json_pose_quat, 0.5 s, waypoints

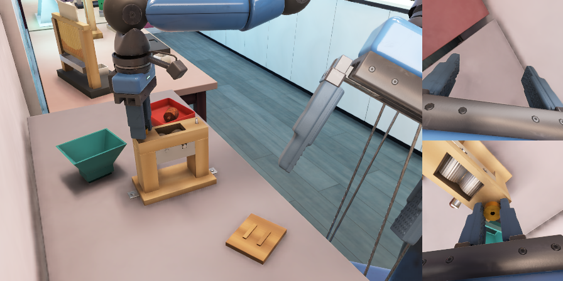R 618 -111 155, 0 0 -100, 40 92 0, 25. L 473 339 321, 56 18 -81, 75 -53 40, 94. Base. Camera 631 536 504, -20 -84 -51, -97 24 -1
{"right": {"position": [0.618, -0.111, 0.155], "rotation": [0.001, -0.206, -0.979, -0.001], "gripper": 0.025}, "left": {"position": [0.473, 0.339, 0.321], "rotation": [0.068, 0.822, 0.479, 0.301], "gripper": 0.094}, "base": [0.000, 0.000, 0.000]}

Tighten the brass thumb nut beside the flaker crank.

{"right": {"position": [0.619, -0.111, 0.156], "rotation": [0.000, -0.690, -0.724, -0.001], "gripper": 0.015}, "left": {"position": [0.473, 0.340, 0.322]}}
